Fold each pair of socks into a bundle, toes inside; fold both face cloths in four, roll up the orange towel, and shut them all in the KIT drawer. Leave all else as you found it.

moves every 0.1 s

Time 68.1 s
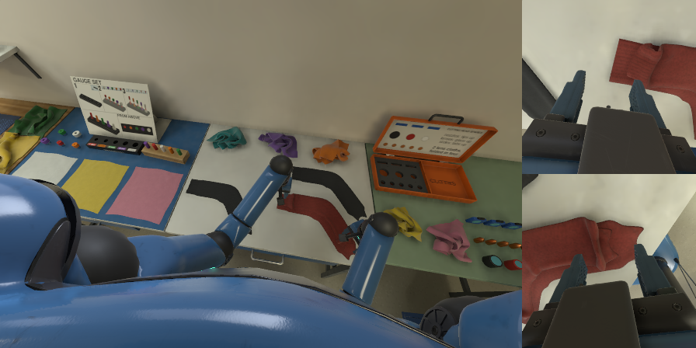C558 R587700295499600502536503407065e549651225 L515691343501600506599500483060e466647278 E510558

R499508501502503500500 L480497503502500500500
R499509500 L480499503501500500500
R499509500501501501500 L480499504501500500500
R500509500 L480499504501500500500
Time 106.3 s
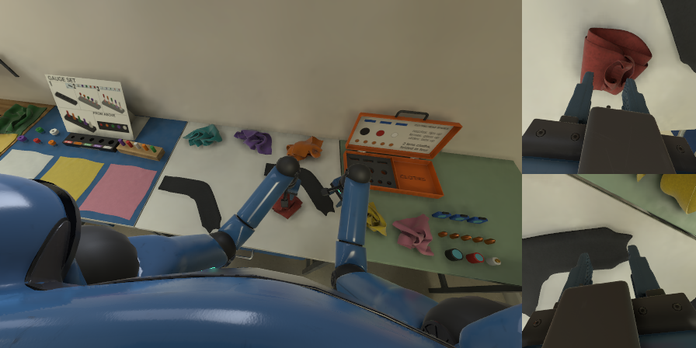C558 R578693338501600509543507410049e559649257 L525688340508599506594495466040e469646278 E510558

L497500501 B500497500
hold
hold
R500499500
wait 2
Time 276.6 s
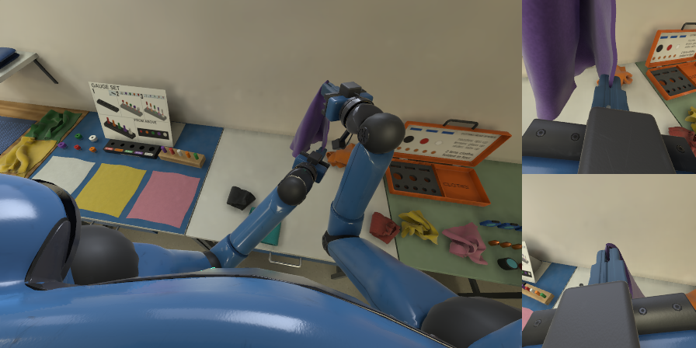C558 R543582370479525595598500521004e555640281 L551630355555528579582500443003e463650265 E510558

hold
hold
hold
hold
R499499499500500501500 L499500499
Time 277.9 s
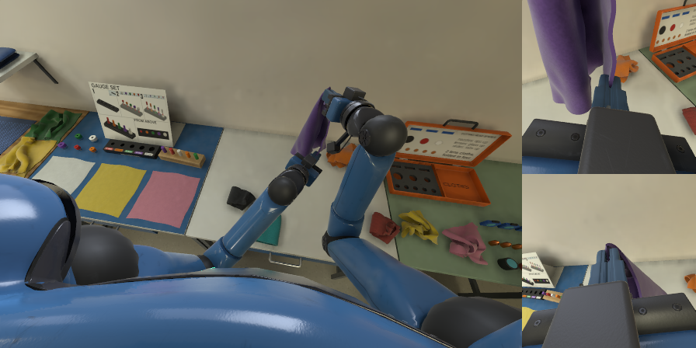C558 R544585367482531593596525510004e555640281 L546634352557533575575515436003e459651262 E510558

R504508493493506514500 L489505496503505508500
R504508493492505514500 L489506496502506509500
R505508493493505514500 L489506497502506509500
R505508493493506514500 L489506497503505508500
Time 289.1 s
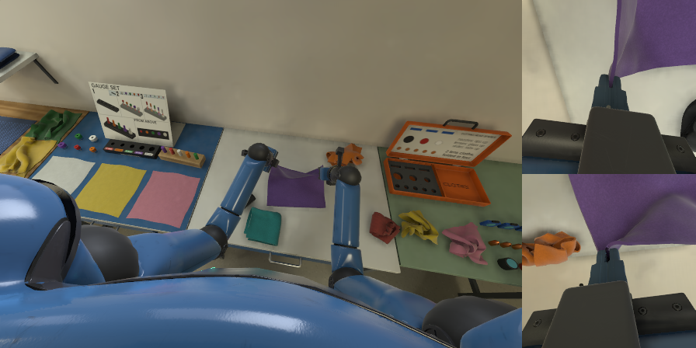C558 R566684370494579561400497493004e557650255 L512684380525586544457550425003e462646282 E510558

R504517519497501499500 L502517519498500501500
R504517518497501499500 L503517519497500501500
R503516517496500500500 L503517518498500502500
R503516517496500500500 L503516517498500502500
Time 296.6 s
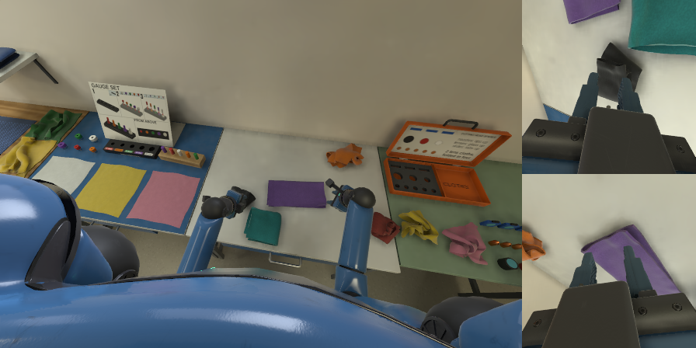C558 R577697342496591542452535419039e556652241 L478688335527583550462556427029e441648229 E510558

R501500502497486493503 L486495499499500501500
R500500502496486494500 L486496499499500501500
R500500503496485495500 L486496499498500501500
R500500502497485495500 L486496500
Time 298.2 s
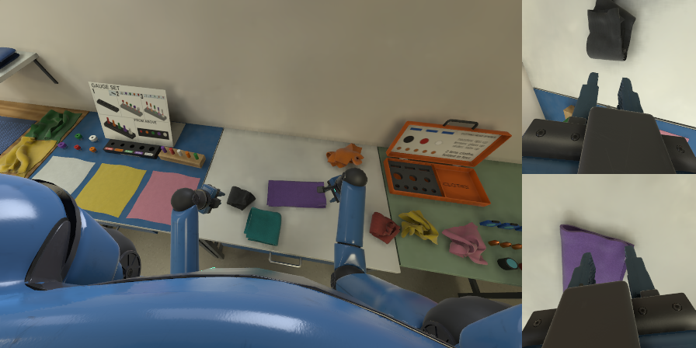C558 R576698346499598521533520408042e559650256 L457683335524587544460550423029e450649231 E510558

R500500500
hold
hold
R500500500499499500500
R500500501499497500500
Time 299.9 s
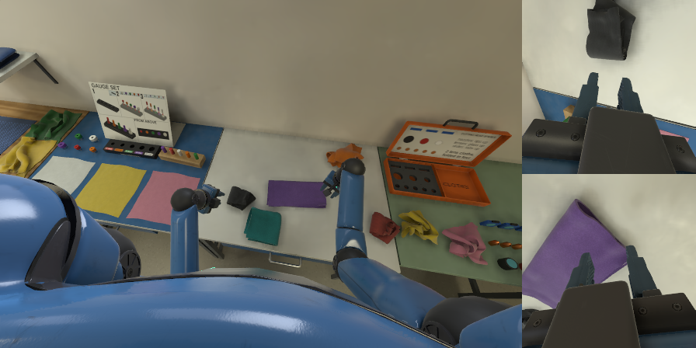C558 R574700351492599510579513439045e562646267 L457683335524587544460550423029e450649231 E510558

R498504504498484499500
R498504504498484500500
R498505505499485500500
R498506506500485499500
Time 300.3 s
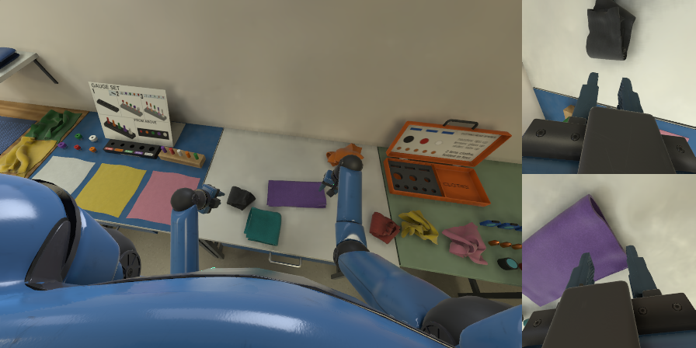C558 R573703353491599505592510462045e562644272 L457683335524587544460550423029e450649231 E510558

R497507506500485499500
R497508506500485499500
R497511504499485499500
R498512503499485500500
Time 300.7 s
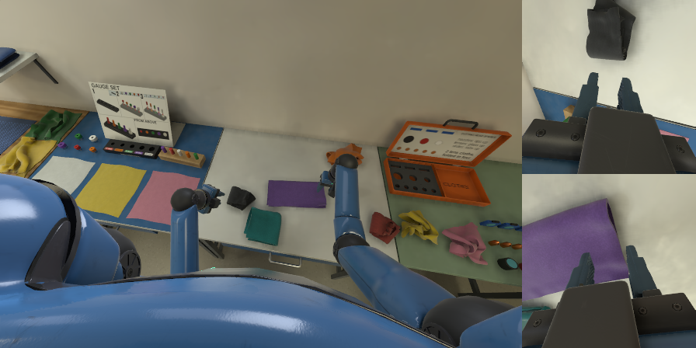C558 R572707355491600502598509485045e562642276 L457683335524587544460550423029e450649231 E510558

R500513502500490500500
R500514500500495500500
R500513500
R500510500
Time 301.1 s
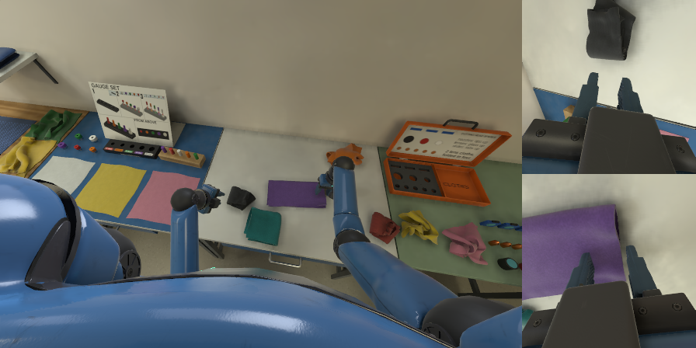C558 R572713356491600500599509495045e562641278 L457683335524587544460550423029e450649231 E510558

R500507500
R500505500
hold
hold
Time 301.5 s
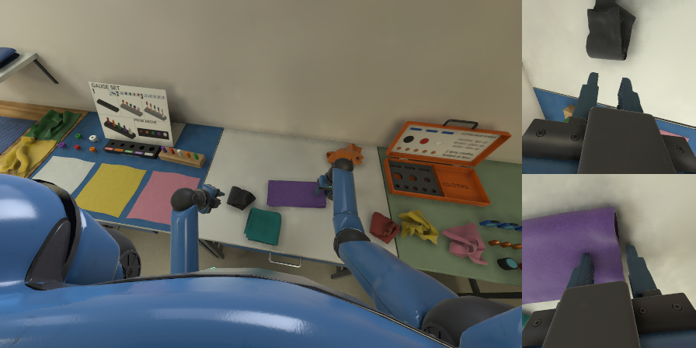C558 R572715356491600501599509495045e563641279 L457683335524587544460550423029e450649232 E510558

R499501499500500500497
R498502500500500501500
R497501500500500502490
R497501499500500502487
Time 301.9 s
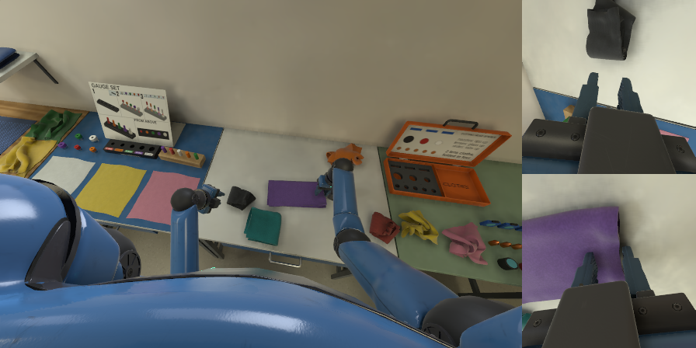C558 R571715356489599501599511496035e563641279 L457683335524587544460550423029e450649232 E510558

R497501499500500502500
R497501499500500502492
R497501499500500503500
R498501499500500503494
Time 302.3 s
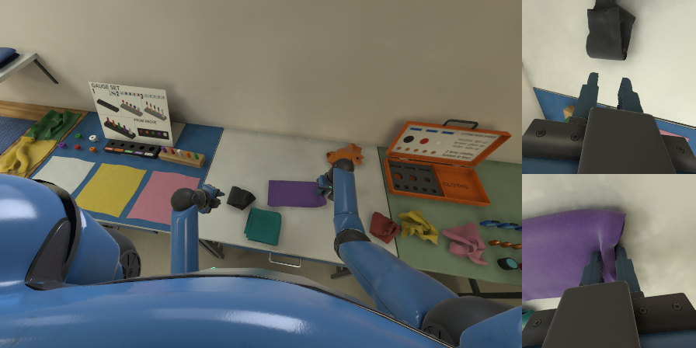C558 R570715356486599502599515496021e563641278 L457683335524587544460550423029e450649232 E510558

R497501499500500502500
R497501500500500502493
R497501500499500503500
R497501499499500503494
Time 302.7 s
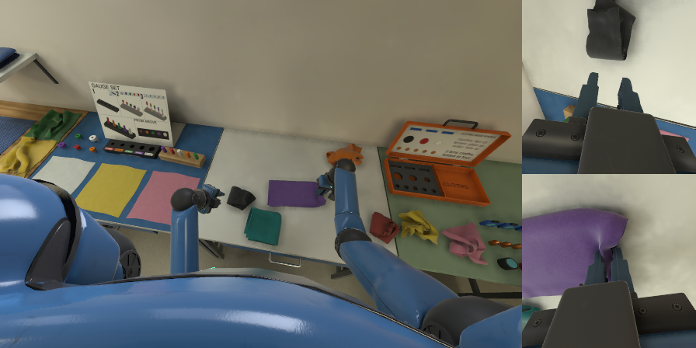C558 R569715356482598501598518496012e564641279 L457683335524587544460550423029e450649232 E510558

R497501499500500502500
R498501499500500502500
R498501499500500502500
R498502499500500502500
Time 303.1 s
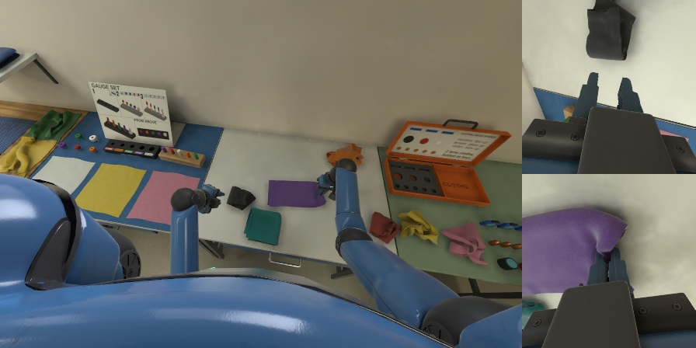C558 R568714356479598501598521496007e564641279 L457683335524587544460550423029e450649232 E510558

hold
hold
R499500500
R499498500500500499500
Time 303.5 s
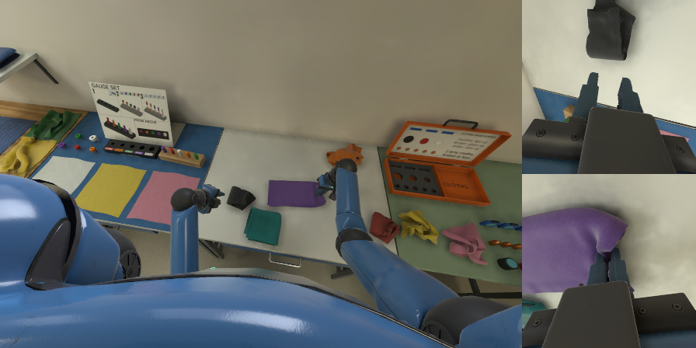C558 R568714356478597501597522496007e564641279 L457683335524587544460550423029e450649232 E510558

R498494500500500498500
R498490499500500498500
R497486500500500497500
R495484500499500496500
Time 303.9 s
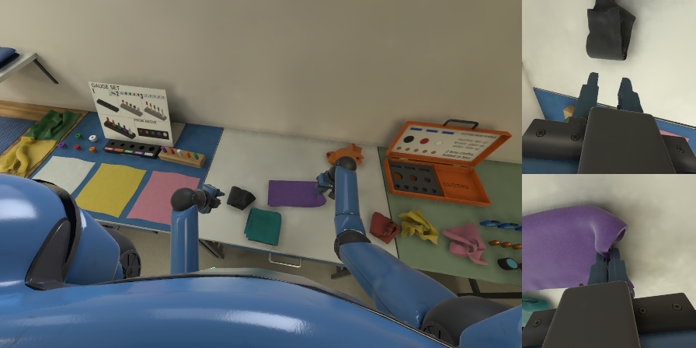C558 R567710356481598502598519496006e563642277 L457683335524587544460550423029e450649231 E510558

R492482500499500495500
R491481500500500494500
R488481501500500494500
R485482501499500494500
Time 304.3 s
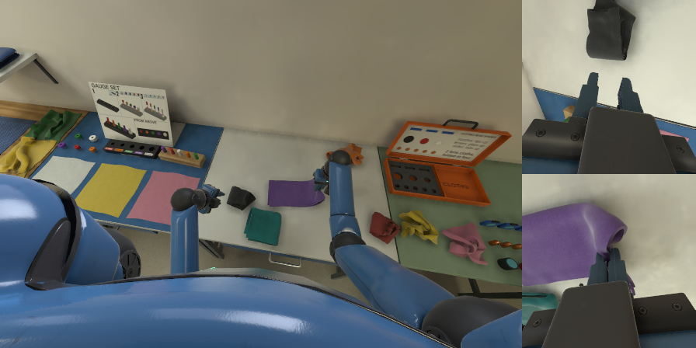C558 R563702356490599501599510496006e559642276 L457683335524587544460550423029e450649231 E510558

R483483501499500495500
R481485501500500495500
R479488500500500494500
R479490500500500494500
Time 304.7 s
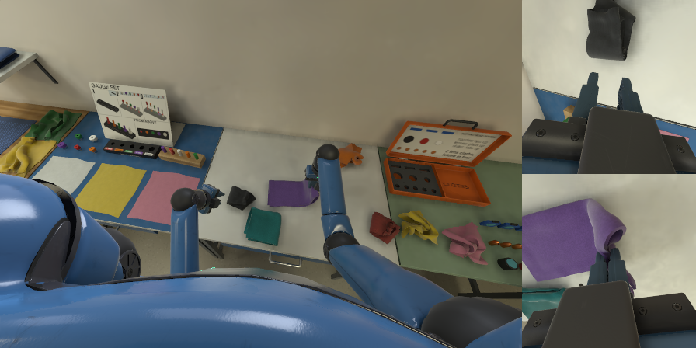C558 R555695356498600501600502495006e555643276 L457683335524587544460550423029e450649231 E510558

R479491501500500495500
R478492501499500495500
R477495501499500495500
R477498501500500495500
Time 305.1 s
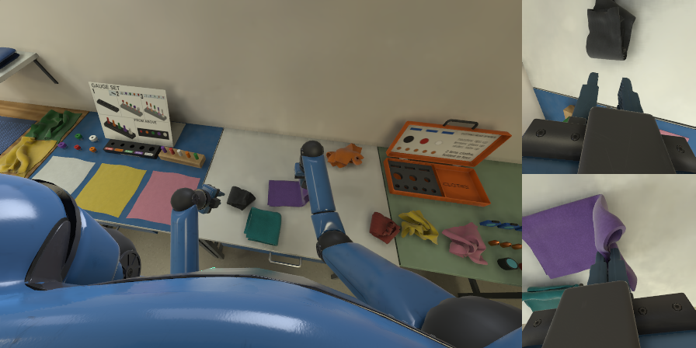C558 R545692357506600500600494495006e550642278 L457683335524587544460550423029e450649231 E510558

R477499501500500495500
R477501501500500495500
R476502500500500495500
R477504500499500494500
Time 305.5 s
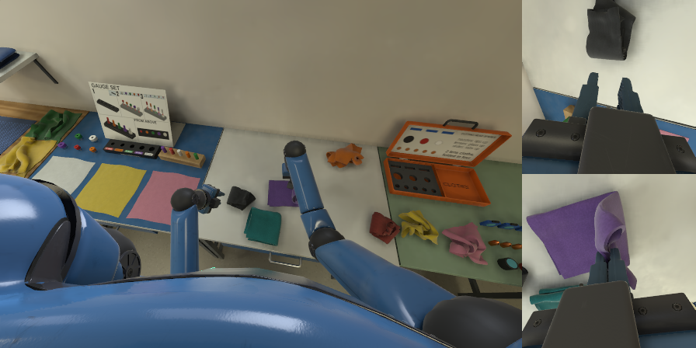C558 R534692357514599500599486495006e544640279 L457683335524587544460550423029e450649231 E510558

R478505501499500494500
R479507501500500494500
R480511500500500494490
R481514501500500494500
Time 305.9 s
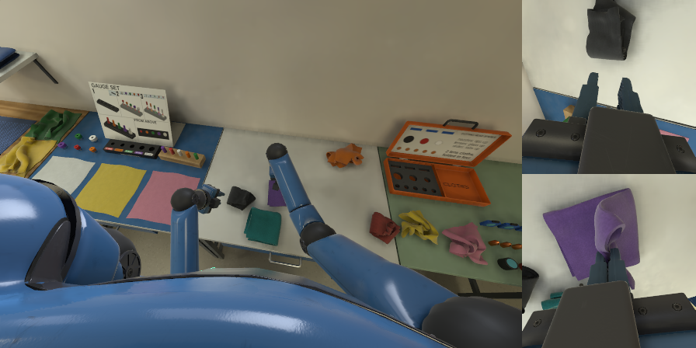C558 R525696357524597499597476495006e538637283 L457683335524587544460550423029e450649231 E510558

R485516500500500494500
R488517500500500494500
R491517500500500495500
R493515500500499495500
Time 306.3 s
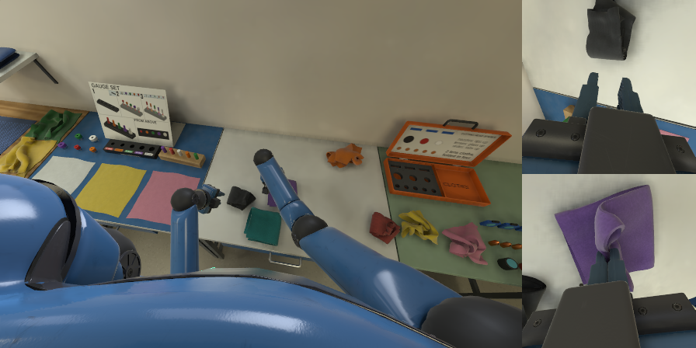C558 R520703357531595499595469495005e532633286 L457683335524587544460550423029e450649231 E510558

R496513501500499496500
R498511500500500497500
R499507500500500498500
R499504500500500498500
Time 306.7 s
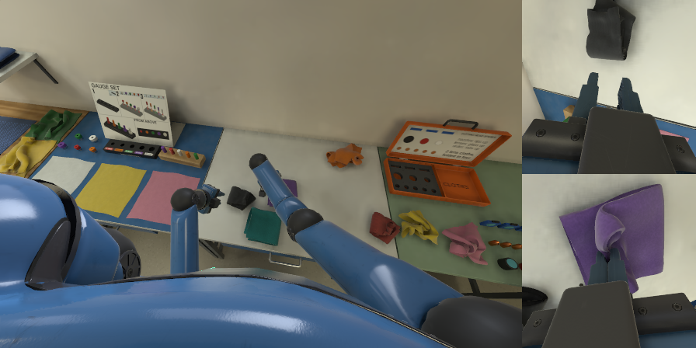C558 R518709358537593499593463496005e529630289 L457683335524587544460550423029e450649231 E510558

R500502500
hold
hold
hold
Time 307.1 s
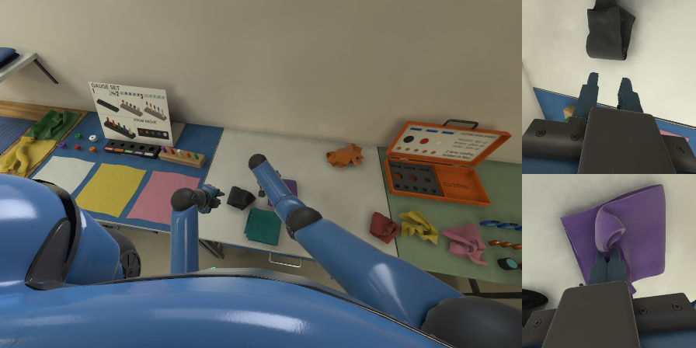C558 R518709358537593499593463496005e528629290 L457683335524587544460550423029e450649231 E510558

R499497499500500500521
R496494500500500500524
R491492500
R486491500500500499527
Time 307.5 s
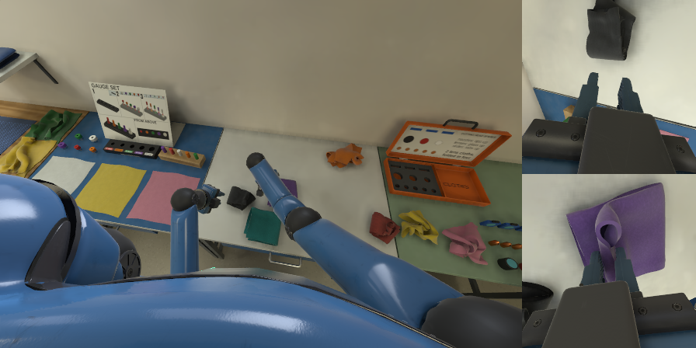C558 R515707358537593499593463496026e527629290 L457683335524587544460550423029e450649231 E510558

R485491501
R488490501500500501503
R493488500500500504500
R497488499500500507504
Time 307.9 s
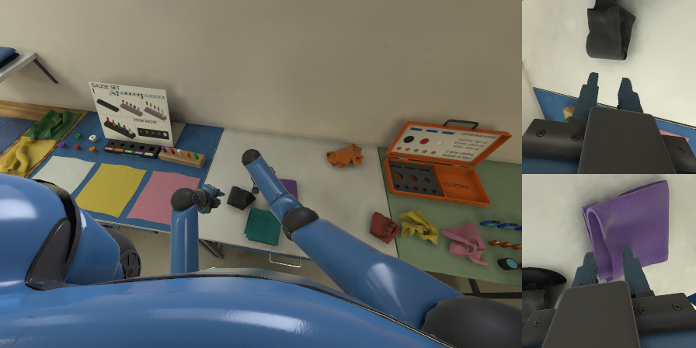C558 R511702358534594499594466496039e526628290 L457683335524587544460550423029e451649231 E510558

R499486500500500509500
R500486500501500509500
R500488500501500507500
R500492500500500505500
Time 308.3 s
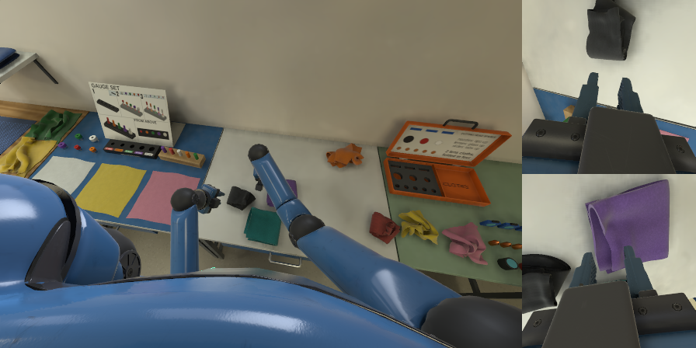C558 R510696358522598500597478496039e530633286 L456683335524587544460550423029e450649232 E510558

R500496500
hold
hold
R503496500501500501500
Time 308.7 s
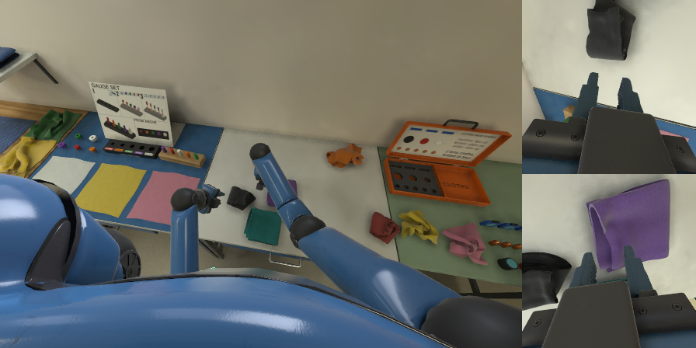C558 R510696358521598500598479496039e531633286 L457683335524587544460550423029e450649231 E510558

R507493500502501502500
R513488499503501504500
R519483499504501505500
R525479500505502506500
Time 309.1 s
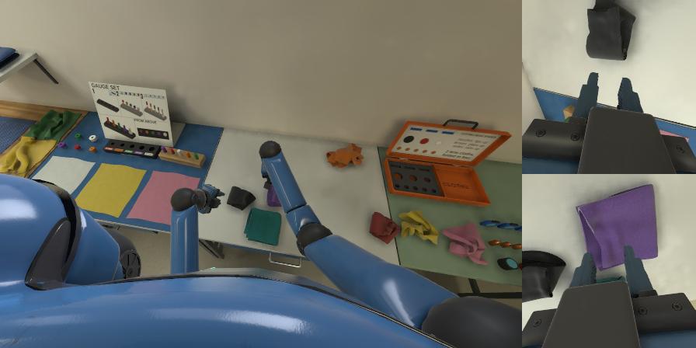C558 R517689358514599505599486493039e536638281 L457683335524587544460550423029e450649231 E510558

R528478500506503508500
R530480500506503508500
R531482500506502507500
R532484500506502504500
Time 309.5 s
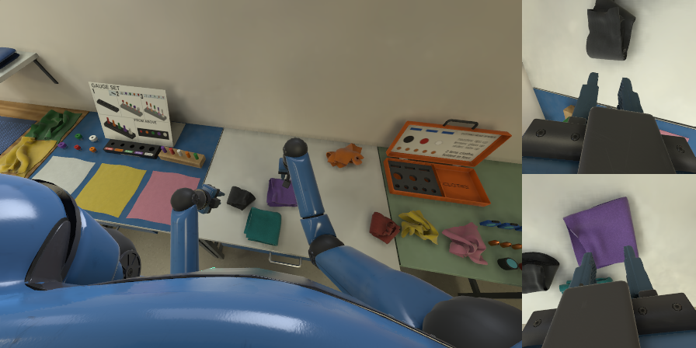C558 R530681358503599514599498488039e545643275 L457683335524587544460550423029e450649231 E510558

R534486501506502501500
R534487501505501500500
R535488501505501499500
R537489501505501499500
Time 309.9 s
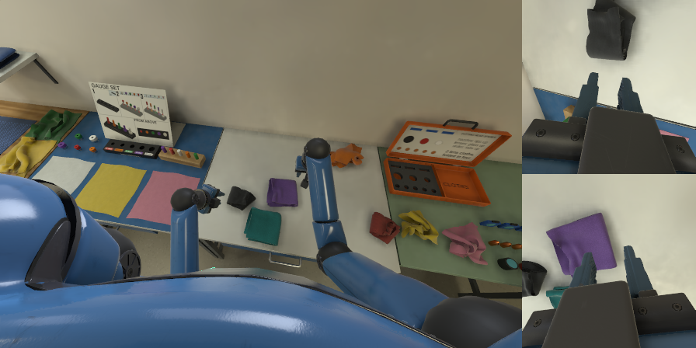C558 R546675358503597522599500486039e550645271 L457683335524587544460550423029e450649231 E510558

R538490502505502499500
R538491502506502499500
R537492502506501499500
R535494502505501499500
